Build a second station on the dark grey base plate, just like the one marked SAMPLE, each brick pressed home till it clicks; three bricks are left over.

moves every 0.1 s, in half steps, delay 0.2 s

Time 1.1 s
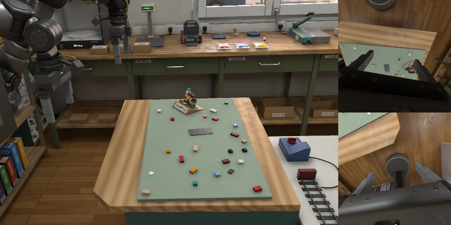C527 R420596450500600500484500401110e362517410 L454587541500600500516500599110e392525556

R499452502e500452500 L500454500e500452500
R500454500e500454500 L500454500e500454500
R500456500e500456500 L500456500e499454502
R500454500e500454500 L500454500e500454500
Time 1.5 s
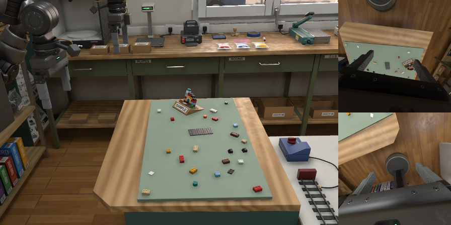C527 R420587450500600500484500401110e362510410 L454578541500600500516500599110e392518556

R500452500e500454500 L500452500e500452500
R500454500e501454498 L500452500e500454500
R500454500e500454500 L498454499e500454500
R500456500e500454500 L500456500e499454502
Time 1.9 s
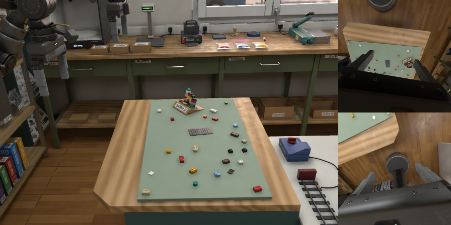C527 R420578450500600500484500401110e362501410 L454569541500600500516500599110e392509556

R498456499e500454500 L500454500e499454502
R498454499e501454498 L500454500e500454500
R500454500e500454500 L498454499e500454500
R500452500e499454502 L498452499e500454500
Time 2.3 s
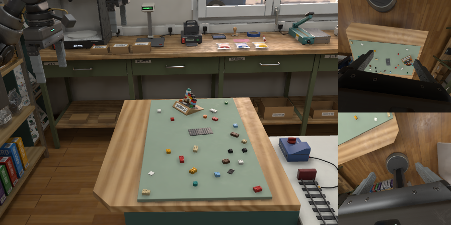C527 R420569450500600500484500401110e363492410 L454560541500600500516500599110e392500556

R500456500e500454500 L500454500e499454502
R500452500e500454500 L500452500e500454500
R500454500e500454500 L500454500e500454500
R500452500e500454500 L500454500e500454500
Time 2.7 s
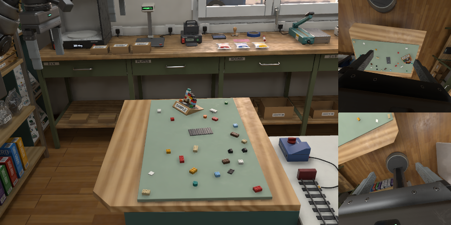C527 R420560450500600500484500401110e362483410 L454551541500600500516500599110e392491556

R498458499e501456498 L500458500e500454503
R498462499e505456496 L500462500e501456508
R500472500e506464495 L500472500e502464511
R500482500e504478498 L500482500e501478508
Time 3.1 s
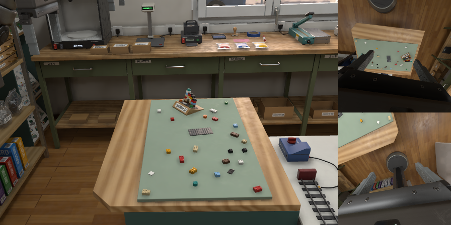C527 R420550450500600500484500401110e363472410 L454541541500600500516500599110e392479556

hold
R500498500
hold
hold
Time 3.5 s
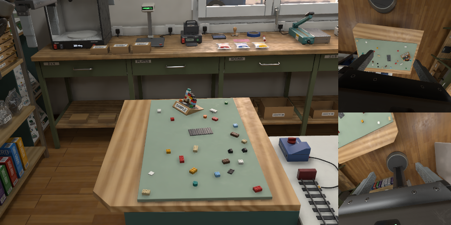C527 R420547450500600500484500401110e363469409 L454538541500600500516500599110e393477558

hold
B504500502
B513500507
B525500514
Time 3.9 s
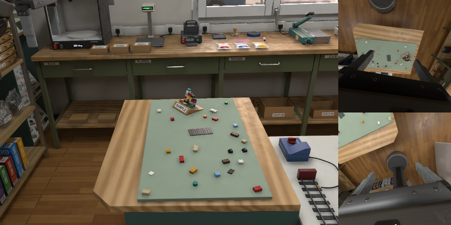C527 R420547450500600500484500401110e363469409 L454538541500600500516500599110e393477557

B536501521
L513506502 B546501526
R513504502 B555501530
B562502533
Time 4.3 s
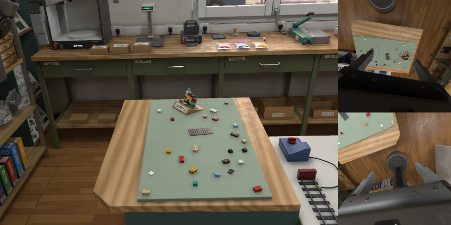C527 R428547452501600500488500401110e375469410 L459538545501600500512500599110e399477559

B565502537
R500500503 B566502536
B566502536
B562502535
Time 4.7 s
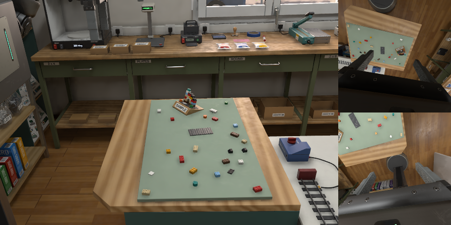C527 R456547461500600500497500400110e406469414 L478538557500600500502500600110e415477565

B557502531
B548501526
R491496498 B540501521
B528501516
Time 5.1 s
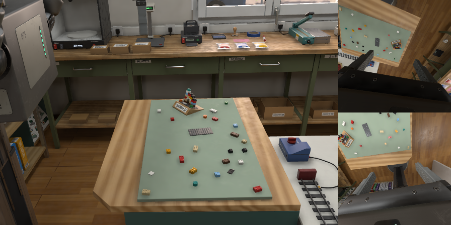C527 R487548475500600500508500400110e444469423 L498539572500600500491500600110e435477573

L491494496 B516501509
R491496496 B505500500
L491496496 B500500491
B499500481
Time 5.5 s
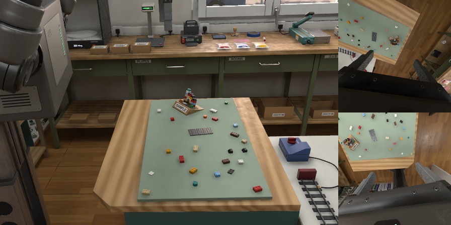C527 R497548481499600500512500401110e453469426 L504539578500600500487500599110e439477576

B500500470
R505502496 L506502495 B500500459
B500500450
B500500442
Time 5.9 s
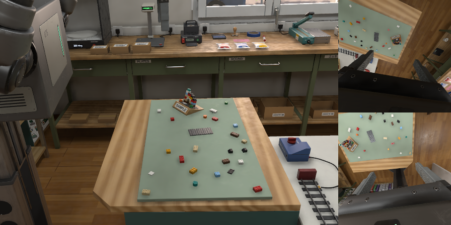C527 R495547475500600500507500400110e450469422 L507538572501600500492500600110e444477573

L498496496 B500500433
R495498496 B500500428
B500500422
R500500497 B500500419
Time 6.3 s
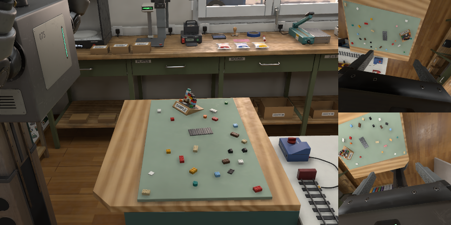C527 R494547456500600500491500400110e441469411 L522539550500600500509500600110e460477561

B500500417
L501500498 B500500416
B500500416
R496498499 B500500420
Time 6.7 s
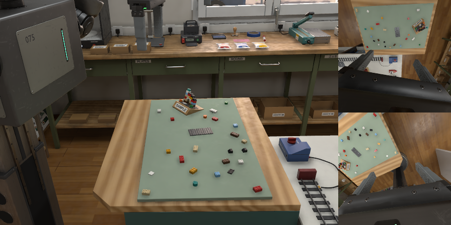C527 R486547430500600500468500405110e424469400 L535538515500600500531500595110e477477541

B500500424
B500500428
B500500435
L500500503 B500500444
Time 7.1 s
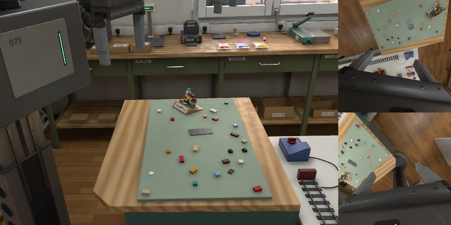C527 R470547405500600500445500417110e400469391 L540538474500600500555500584110e491477511

R502500504 B500500452
L499500504 B500500462
B500500472
L501500506 B500500483
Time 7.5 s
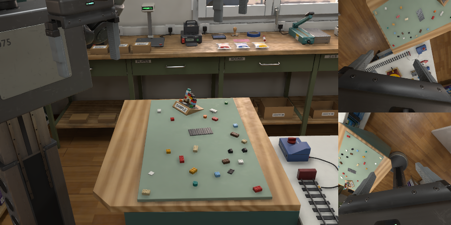C527 R459547393500600500433500425110e390469389 L538538451500600500566500575110e494477498

R502498504
hold
L502500504
hold
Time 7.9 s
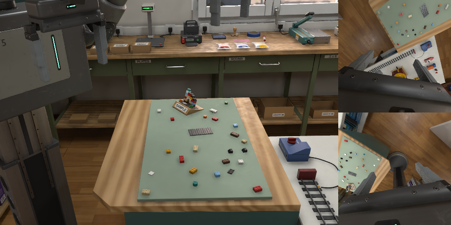C527 R454547389500600500429500429110e385469389 L536538443500600500570500571110e496477492

hold
hold
L499508502500506500460
L500522503500516500460
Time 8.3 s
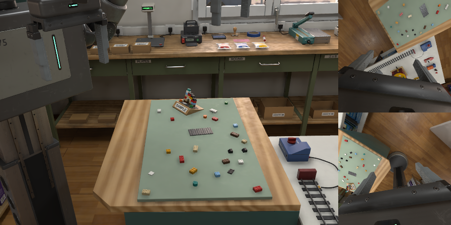C527 R455547389500600500429500429110e385469389 L536538444500600500570500571110e496477492

L503546510500530500460e522510531
L503566512500542500500
L504590518500556500460
L505608521499564502460
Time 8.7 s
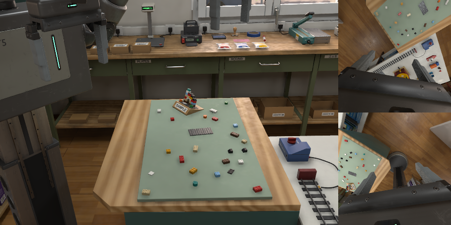C527 R455547389500600500429500429110e385469389 L536543444500600500577500564096e498478495

L507622525499568502461e563558549
L507626528500568500500e568570545
L507626530500568500500e568580543
L509624532500568500500e563584539
